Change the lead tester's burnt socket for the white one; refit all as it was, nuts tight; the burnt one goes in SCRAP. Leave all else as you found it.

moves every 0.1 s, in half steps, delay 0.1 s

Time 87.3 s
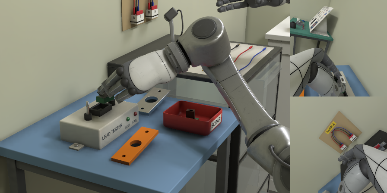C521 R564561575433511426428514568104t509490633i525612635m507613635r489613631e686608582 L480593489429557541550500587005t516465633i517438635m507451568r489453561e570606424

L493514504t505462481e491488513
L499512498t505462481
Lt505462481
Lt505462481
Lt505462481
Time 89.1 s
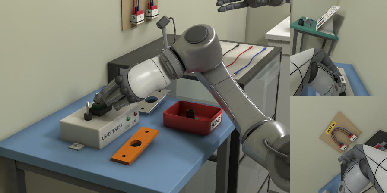C521 R564561575433511426428514568104t509490633i525612635m507613635r489613631e686608582 L479598489427557538545498589004t516465633i517438635m507451568r489453561e570606426

L501506497t505462481
L499510498t505462481
L499514498t505462481
L499518498t505462481
L499520498t505462481
L497524499t505462481
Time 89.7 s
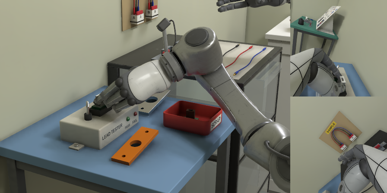C521 R565560575433511426428514568104t509490633i525612635m507613635r489613631e686608582 L479599489426556539545498589004t516465633i517438635m507451568r489453561e571606426

L496528500t505462481i508537478
L495532498t505462481i508538477
L496528497t505462481
L496532497t505462481
L495534498t505462481
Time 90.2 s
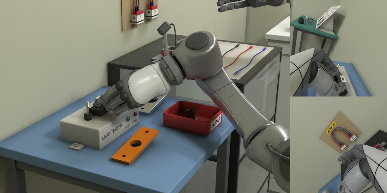C521 R565560575433511426428514568104t509490633i525612635m507613635r489613631e685608582 L479601489426555539545498589004t516464633i518437635m507451568r489453561e571607426

L495536498t505462481
Lt505463481
Lt504463481
Lt504463481
Lt504463481
L497502499499500498500t503471488i505531485
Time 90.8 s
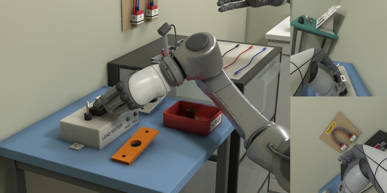C521 R565560575433511426428514568104t509490633i525612635m507613635r489613631e685608582 L479601489426555539545498589004t516464633i518437635m507451568r489453561e572607426

L496498497498500496500t501490497i501511496
L498498496498500496500t500501500i500499500
hold
Li500499500
L499498498t500499500i500499500
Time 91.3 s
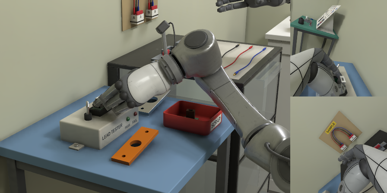C521 R564561575433511426428514568104t509490633i525612635m507613635r489613631e686608582 L479601489427556538545498589008t516467633i518435635m507451568r489453561e571607426

L501496497t500502500i500497500
L501494497t499506500i500492500m500501503r500501503
L501490497t498510500i499489500m500501504r500501505
L501480497t498511501i499488501m500502508r500501506
L501470497t498511501i499488501m500501508r500501506
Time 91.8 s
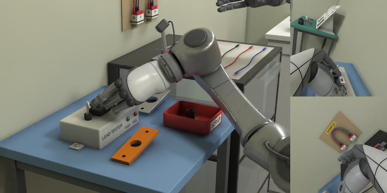C521 R564561575433511426428514568104t509490633i525612635m507613635r489613631e686608582 L479598489427556538545498589024t514478634i517422636m507453574r489454566e571606427

L500468496496508497500t498510500i499488500r500501505
L500472496494518496500t498511500i499489500m500500504r501502504
L501474488491528495500t499509500i500491500e483494461
L504474485489532496500i500495500e482496451
L506476481489534496500e485496447
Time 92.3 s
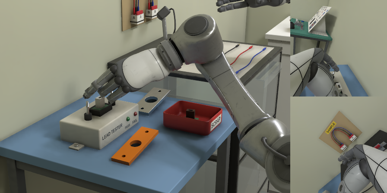C521 R564561575433511426428514568104t509490633i525612635m507613635r489613631e686608582 L479592488436561547560502580044t512490634i516408636m507453580r490457571e567605420

L511480481488536495500
L514484478488536495500
L514490475488536495500
L515496472488536495500
L514500471487536495500e491494433
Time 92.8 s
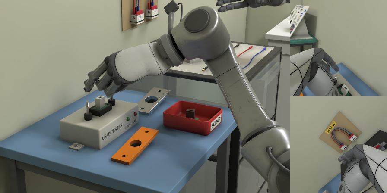C521 R564561575433511426428514568104t509490633i525612635m507613635r489613631e686608582 L483589483456569557582506557045t512491634i516408636m507453580r490457571e565604406

L518504469487536495500e493492432
L519506471488536495500e496490433
L519508471489536496500e499488434
L518514469488536495500
L519516471488536495500
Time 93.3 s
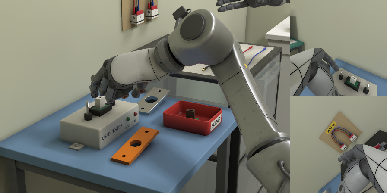C521 R564561575433511426428514568104t509490633i525612635m507613635r489613631e686608582 L489592475480578559597507523045t512491634i516408636m507453580r490457571e564602388

L519516471488534495500
L520518472488534495500
L516520474488536495500
L515524477488536495500
L514524478488536495500
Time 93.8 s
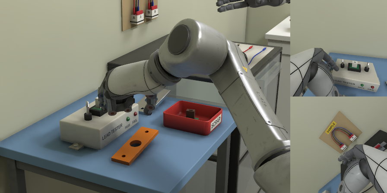C521 R564561575433511426428514568104t509490633i525612635m507613635r489613631e686608582 L494597470499584554600505495045t512491634i516408636m507453580r490457571e565597374

L511526481488536495500
L509524487488534495500
L506524490488532495500
L505520493489530496500
L503516496492524497500
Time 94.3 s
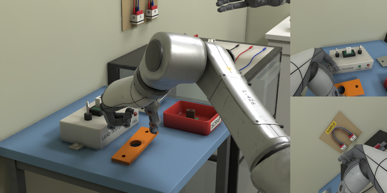C521 R564561575433511426428514568104t509490633i525612635m507613635r489613631e686608582 L497605466519589542593498463045t512491634i516408636m507453580r490457571e562589368

L501508497495516498500e488480499
L501504497
hold
hold
hold
L503514501501502502500t501497500i500503500
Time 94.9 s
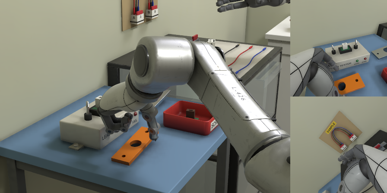C521 R564561575433511426428514568104t509490633i525612635m507613635r489613631e686608582 L497606466521589539591497458045t512491634i516408636m507453580r490457571e561587367

L503530501500504504500t501493500i500506500
L503534501t502491500i500509500
L503528501t502490500i500510500
L503516501t501492500i500511500
Lt501493500i500511500
